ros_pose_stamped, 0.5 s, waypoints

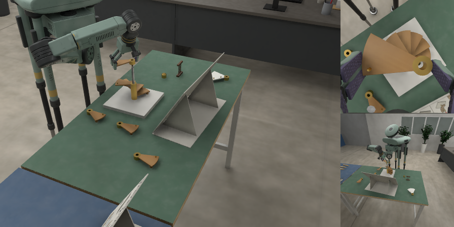R 451 123 232, -37 3 -93, 8 100 0, 104. Base. Camera 1691 -551 947, -65 49 -58, 60 80 1
pose: {position: {x: 0.4510, y: 0.1232, z: 0.2324}, orientation: {x: -0.040, y: -0.981, z: -0.008, w: 0.190}}
gripper: {position: 0.1041}
base: {forward: 0.0000, left: 0.0000, turn_left: 0.000}

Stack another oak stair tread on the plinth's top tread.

pose: {position: {x: 0.4500, y: 0.1235, z: 0.1900}, orientation: {x: -0.040, y: -0.980, z: -0.007, w: 0.195}}
gripper: {position: 0.0930}
